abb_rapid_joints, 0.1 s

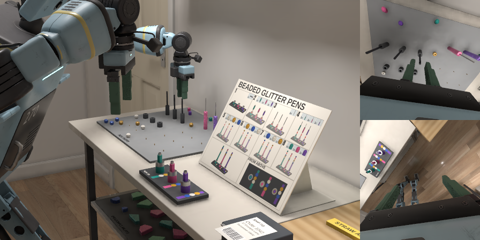R joints 143 57 -85 110 -67 109 -122, 424 -288 1134, 0 0 -100, 0 -100 0, 110. L joints 119 79 -94 81 91 -88 37, 466 589 924, 1 0 -100, 57 -82 1, 26. Torso joints 405. Base. Camera 688 -1443 1454, -11 95 -30, 99 11 0
T_ROB_R: MoveAbsJ [142.9,57.2,-85.5,110.2,-66.6,109.1,-122.5], vmax, fine, tool0;
T_ROB_R: g_MoveTo 110.0;
T_ROB_L: MoveAbsJ [119.2,78.9,-93.8,81.4,90.9,-88.4,37.3], vmax, fine, tool0;
T_ROB_L: g_MoveTo 25.5;
Set_torso [405.0];
Set_base [0.0,0.0,0.0];

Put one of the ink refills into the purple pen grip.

T_ROB_L: MoveAbsJ [116.7,78.9,-94.3,81.3,90.8,-85.2,37.3], vmax, fine, tool0;
